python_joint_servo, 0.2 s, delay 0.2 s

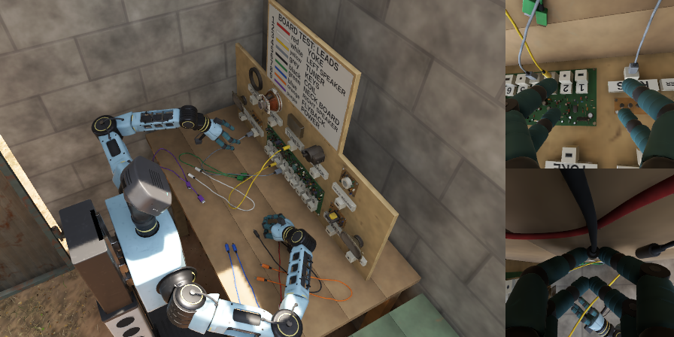R joints 68 40 -78 93 122 -52 -153, 473 17 27, -9 84 -53, -99 -10 0, 8, tips 18 -9 131, 19 16 131, -19 5 131, -19 -7 130. L joints 63 100 -52 125 85 -53 -68, 492 370 157, 71 -13 -70, 17 99 0, 65, tips 19 40 131, 19 -41 131, -19 -41 131, -19 40 131. Torso joints 554. Base. Camera 14 -727 1318, 31 59 -75, 89 -46 0
right.servo_j([1.181, 0.699, -1.359, 1.631, 2.130, -0.901, -2.667])
right.gripper.move(0.008)
right.move_thumb(0.018, -0.009, 0.131)
right.move_index(0.019, 0.016, 0.131)
right.move_middle(-0.019, 0.005, 0.131)
right.move_ring(-0.019, -0.007, 0.130)
left.servo_j([1.104, 1.748, -0.907, 2.184, 1.486, -0.928, -1.192])
left.gripper.move(0.065)
left.move_thumb(0.019, 0.040, 0.131)
left.move_index(0.019, -0.041, 0.131)
left.move_middle(-0.019, -0.041, 0.131)
left.move_ring(-0.019, 0.040, 0.131)
torso.move(0.554)
base.move(0.000, 0.000, 0.000)

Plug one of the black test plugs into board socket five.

right.servo_j([1.211, 0.707, -1.373, 1.647, 2.141, -0.894, -2.653])
right.gripper.move(0.000)
right.move_thumb(0.018, -0.006, 0.130)
right.move_index(0.019, 0.009, 0.129)
right.move_middle(-0.019, 0.000, 0.129)
right.move_ring(-0.019, -0.003, 0.128)
left.servo_j([1.103, 1.752, -0.911, 2.187, 1.485, -0.922, -1.191])
left.move_thumb(0.019, 0.041, 0.131)
left.move_ring(-0.019, 0.042, 0.131)
torso.move(0.555)
